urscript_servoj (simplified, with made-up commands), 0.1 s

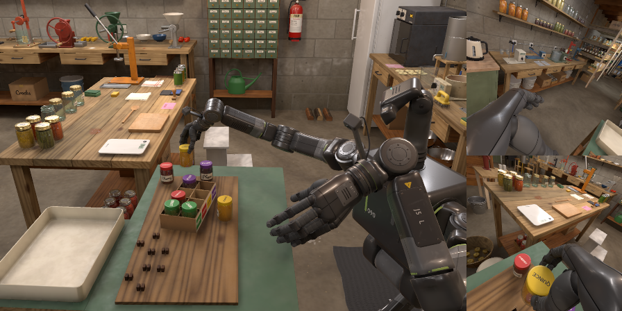R joints 57 74 -24 70 41 -83 70, 477 -718 196, 34 5 -94, 13 -99 0, 48, tips 14 15 124, 24 78 125, 6 77 125, -10 41 58, -22 41 52. L joints 96 41 -37 119 54 -109 113, 482 171 446, 57 -57 -59, -73 -68 -5, 96, tips 15 12 123, 21 -106 124, 4 -106 125, -13 -107 122, -28 -104 102. Torso joints 261. Base. Camera 789 739 871, -30 -85 -43, -94 33 0
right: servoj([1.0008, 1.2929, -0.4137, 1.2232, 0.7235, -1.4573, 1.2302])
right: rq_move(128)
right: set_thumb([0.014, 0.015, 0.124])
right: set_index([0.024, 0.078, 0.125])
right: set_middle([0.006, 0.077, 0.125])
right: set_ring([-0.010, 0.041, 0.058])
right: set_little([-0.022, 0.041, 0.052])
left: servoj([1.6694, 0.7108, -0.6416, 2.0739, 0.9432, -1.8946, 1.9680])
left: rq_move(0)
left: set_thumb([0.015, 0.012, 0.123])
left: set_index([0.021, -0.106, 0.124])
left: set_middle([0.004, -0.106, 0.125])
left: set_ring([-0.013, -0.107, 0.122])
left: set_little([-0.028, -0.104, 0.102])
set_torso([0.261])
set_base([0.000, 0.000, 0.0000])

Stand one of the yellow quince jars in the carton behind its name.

right: servoj([1.0201, 1.3086, -0.4503, 1.3407, 0.8053, -1.4693, 1.2086])
right: rq_move(167)
right: set_thumb([0.017, 0.044, 0.117])
right: set_index([0.022, 0.062, 0.122])
right: set_middle([0.006, 0.063, 0.121])
right: set_ring([-0.010, 0.042, 0.056])
right: set_little([-0.021, 0.041, 0.052])
left: servoj([1.6768, 0.7087, -0.6404, 2.0702, 0.9456, -1.8982, 1.9665])
set_torso([0.260])
set_base([0.000, 0.000, 0.0001])
